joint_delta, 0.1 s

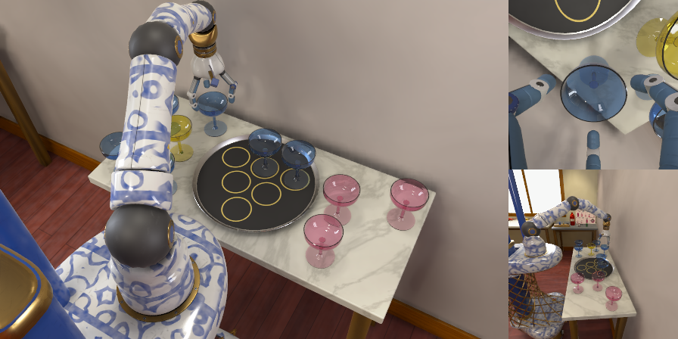R joints -28 57 -8 61 7 62 -86, 616 241 126, 1 0 -100, -27 96 -1, 97, tips 0 -57 147, 49 29 147, -49 28 147. Torso joints 520. Base. Camera -230 -405 1011, 56 34 -75, 49 -87 -3

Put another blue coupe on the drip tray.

R492513483501520489490501t500500500i500500500m500500500 B500500500
